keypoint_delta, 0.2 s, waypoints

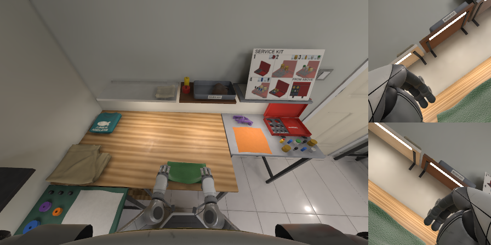R 118 794 270, -1 71 71, -1 -71 71, 45, tips 14 20 134, 25 81 136, 7 81 135, -11 81 132. L -106 795 284, 7 71 70, -7 71 -70, 45, tips 14 -20 134, 25 -81 136, 7 -81 135, -11 -81 131. Base. Head 0 48. Camera 848, 0 74 67, 100 0 0

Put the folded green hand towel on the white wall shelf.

R500498503500496503500502497t500500500i500500500m500501500r500500500 L501498502500503496500496503t500501500i500500500m500499500r500500500 B500500500
